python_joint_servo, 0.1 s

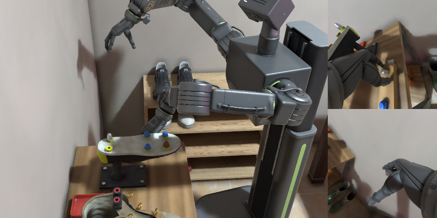R joints 146 69 -123 112 91 -73 41, 492 -317 308, 0 0 -100, 100 0 0, 81, tips 13 -10 103, 18 89 104, 3 90 105, -11 90 102, -24 88 86. L joints 105 -1 -121 106 65 -79 133, 451 -49 39, 0 0 -100, -95 -32 0, 21, tips 13 -16 105, 13 -63 106, 6 -36 62, -8 -33 56, -18 -33 50. Torso joints 652. Base. Camera 692 971 963, -22 -77 -59, -96 28 0
right.servo_j([2.554, 1.197, -2.155, 1.947, 1.585, -1.277, 0.712])
right.gripper.move(0.081)
right.move_thumb(0.013, -0.010, 0.103)
right.move_index(0.018, 0.089, 0.104)
right.move_middle(0.003, 0.090, 0.105)
right.move_ring(-0.011, 0.090, 0.102)
right.move_little(-0.024, 0.088, 0.086)
left.servo_j([1.833, -0.025, -2.118, 1.851, 1.132, -1.371, 2.313])
left.gripper.move(0.021)
left.move_thumb(0.013, -0.016, 0.105)
left.move_index(0.013, -0.063, 0.106)
left.move_middle(0.006, -0.036, 0.062)
left.move_ring(-0.008, -0.033, 0.056)
left.move_little(-0.018, -0.033, 0.050)
torso.move(0.652)
base.move(0.000, 0.000, 0.000)

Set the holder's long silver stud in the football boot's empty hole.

left.servo_j([1.827, -0.022, -2.123, 1.849, 1.125, -1.367, 2.314])
left.move_middle(0.006, -0.037, 0.062)
left.move_ring(-0.008, -0.033, 0.055)
